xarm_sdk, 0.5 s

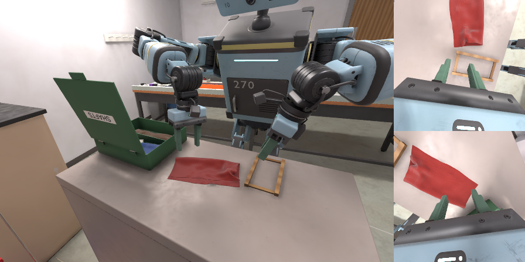R 518 -113 125, 9 0 -100, 86 -51 8, 55. L 485 118 142, -1 -37 -93, -100 0 0, 41. Base. Camera 943 169 420, -78 -45 -44, -48 88 -5
right.set_servo_cartesian([518.1, -113.1, 125.1, 175.6, -2.6, 59.4])
right.set_gripper_position(426)
left.set_servo_cartesian([484.9, 118.3, 142.1, 179.7, -22.0, -90.1])
left.set_gripper_position(318)
base.move(0.0, 0.0, 0.0)

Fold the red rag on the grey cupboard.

right.set_servo_cartesian([497.9, -97.4, 125.1, 176.4, -3.9, 41.4])
right.set_gripper_position(473)
left.set_servo_cartesian([485.6, 122.5, 146.7, 179.7, -23.4, -90.4])
base.move(0.0, -0.1, 0.0)
